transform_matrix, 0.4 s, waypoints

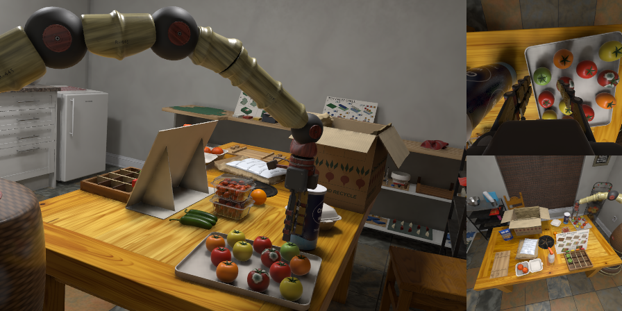R 732 -348 873, -1 0 -100, -96 -27 1, 62. Base. Camera -207 -885 1302, 76 62 -22, 65 -75 11
matrix: 0.269 -0.963 -0.011 0.732 -0.963 -0.269 0.001 -0.348 -0.004 0.010 -1.000 0.873; gripper: 0.062
base: 0.000 0.000 0.000

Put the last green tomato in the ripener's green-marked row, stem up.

matrix: 0.278 -0.961 0.003 0.739 -0.961 -0.278 0.001 -0.352 0.000 -0.003 -1.000 0.834
